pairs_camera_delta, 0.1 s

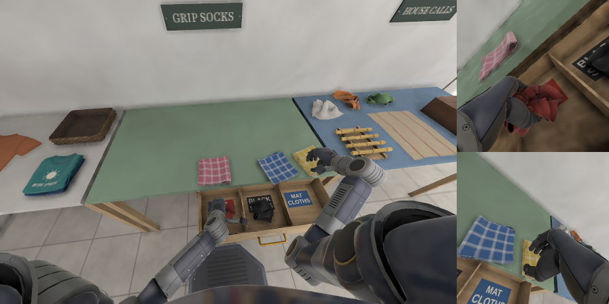R 363 54 666, -1 47 88, -6 -88 47, 31, tips 15 23 124, 21 70 126, 4 70 125, -13 70 122, -27 72 109. L -35 294 754, 0 59 81, 7 81 -59, 18, tips 15 -24 125, 21 -57 126, 4 -57 126, -13 -51 122, -28 -51 109. Base. Camera 1491, 0 -61 -79

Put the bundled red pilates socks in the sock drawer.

R: grip=+1 thumb thumb_x=+0 thumb_y=+0 thumb_z=+0 middle middle_x=+0 middle_y=+0 middle_z=+0 ring ring_x=+0 ring_y=+0 ring_z=+0 little little_x=+0 little_y=+0 little_z=+0 | L: position x=-1 y=+9 z=+13 rotation rx=+0.1 ry=+0.0 rz=+0.0 grip=-15 thumb thumb_x=+0 thumb_y=-5 thumb_z=-1 index index_x=-1 index_y=+3 index_z=-1 middle middle_x=+0 middle_y=+1 middle_z=+0 ring ring_x=+1 ring_y=+1 ring_z=+0 little little_x=+0 little_y=+0 little_z=-1 | base forward=+0 left=+0 turn_left=+0.0
